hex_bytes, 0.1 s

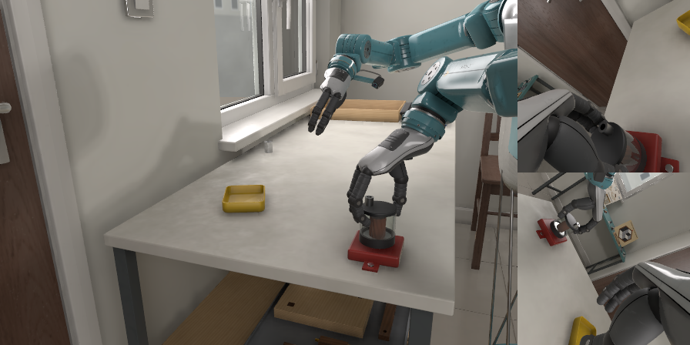R 125 194 914, -41 91 -8, -27 -21 -94, 44, tips 15 17 124, 21 77 125, 4 77 125. L 183 276 632, -1 100 1, 93 0 38, 51, tips 15 -13 125, 22 -80 126, 4 -78 126. Base. Camera 350, -1 30 95, 100 4 0

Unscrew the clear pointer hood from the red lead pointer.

80080080080080080089E8008008008008008008008008008008008007FC80485073D8008008008017F28028007F3802800800800
